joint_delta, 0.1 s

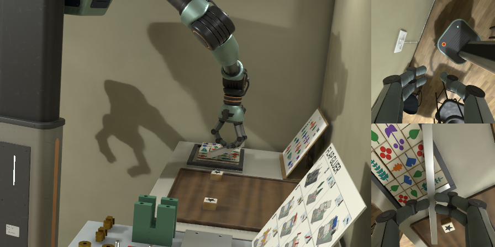R joints -30 57 93 56 -62 107, 278 -518 77, 0 0 -100, -24 -97 0, 7, tips 0 -15 131, 12 10 131, -12 10 131. L joints -36 -3 129 -3 -93 33, 220 229 119, 0 0 -100, -82 -58 0, 25, tips 0 22 145, 12 -21 146, -12 -21 146. Torso joints 894. Base. Camera -1567 -984 560, 93 31 -21, 34 -94 9

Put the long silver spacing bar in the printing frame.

R600373518375381390493t500510494i500493496m500492496 L500501500501500500501t500501499i500500500m500500500
